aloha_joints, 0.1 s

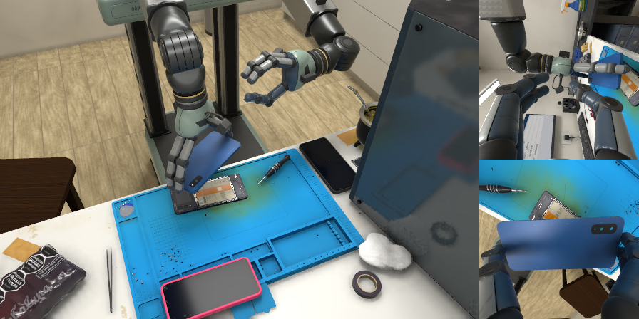R joints 4 86 204 4 -83 52, 689 -194 92, 7 7 -100, 56 -83 -2, 126, tips 0 -89 137, 12 92 135, -12 92 135. L joints 0 74 160 93 -80 -106, 650 -72 218, 17 -99 1, 0 -1 -100, 30, tips 0 24 145, 12 -23 146, -12 -23 147. Torso joints 624. Camera 1240 -338 660, -65 26 -71, 38 93 0
[-0.003, 1.294, 0.160, 1.629, -1.405, -1.855, 0.24, 0.000, 0.024, 0.145, 0.012, -0.023, 0.146, -0.012, -0.023, 0.147, 0.064, 1.509, 0.204, 0.072, -1.442, 0.911, 1.00, 0.000, -0.089, 0.137, 0.012, 0.092, 0.135, -0.012, 0.092, 0.135, 0.624]

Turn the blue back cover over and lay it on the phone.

[-0.003, 1.294, 0.160, 1.629, -1.405, -1.855, 0.24, 0.000, 0.024, 0.145, 0.012, -0.023, 0.146, -0.012, -0.024, 0.146, 0.051, 1.486, 0.195, 0.037, -1.389, 1.196, 1.00, 0.000, -0.084, 0.140, 0.012, 0.090, 0.136, -0.012, 0.088, 0.137, 0.624]
